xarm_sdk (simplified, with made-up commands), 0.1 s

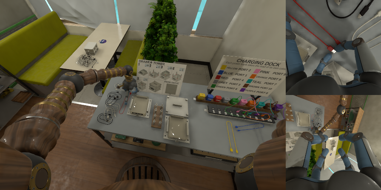R 617 -129 811, 0 71 -71, 71 50 50, 56, tips 0 -38 179, 38 0 179, 0 38 179, -38 0 179. L 780 114 4, 0 0 -100, 24 97 0, 24, tips 0 21 162, 146 0 157, 0 -22 163, -146 0 157. Base. Head 0 54. Camera 112 -2 886, 58 0 -81, 0 -100 0
right.set_servo_cartesian([617.4, -129.4, 810.8, 144.7, -29.8, 144.8])
right.set_gripper_position(244)
right.move_thumb(0.0, -37.9, 178.8)
right.move_index(38.4, -0.5, 179.2)
right.move_middle(0.3, 37.8, 178.9)
right.move_ring(-38.1, 0.3, 179.1)
left.set_servo_cartesian([779.8, 114.2, 4.1, -180.0, 0.0, 166.1])
left.set_gripper_position(102)
left.move_thumb(0.0, 21.2, 162.2)
left.move_index(146.3, 0.1, 157.2)
left.move_middle(-0.1, -21.9, 162.9)
left.move_ring(-146.0, 0.1, 157.4)
base.move(0.0, 0.0, 0.0)
head.move(-0.1, 54.0)

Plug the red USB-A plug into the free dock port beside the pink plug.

right.set_servo_cartesian([617.3, -129.7, 810.8, 144.7, -29.8, 144.8])
right.set_gripper_position(245)
right.move_thumb(0.0, -37.9, 178.7)
right.move_index(38.9, -0.4, 178.8)
right.move_middle(0.6, 37.9, 178.2)
right.move_ring(-38.4, 0.3, 178.8)
left.set_servo_cartesian([779.8, 114.3, 1.0, -180.0, 0.1, 166.2])
left.set_gripper_position(104)
left.move_thumb(0.0, 21.4, 162.4)
left.move_middle(-0.1, -22.1, 163.0)
left.move_ring(-145.2, 0.1, 158.3)
base.move(0.0, 0.2, 0.0)
